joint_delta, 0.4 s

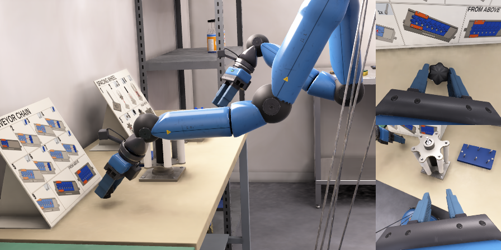R joints 14 -12 136 27 -93 143, 437 -198 208, 53 33 -78, 53 -85 0, 36. L joints 2 21 66 12 -49 160, 695 203 44, 61 -14 -78, -22 -98 0, 43. Torso joints 796. Base. Camera 145 1691 517, 20 -96 -19, -98 -20 -5

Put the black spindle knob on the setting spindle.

R500500499500500500500 L464479672517337480488 B500500500
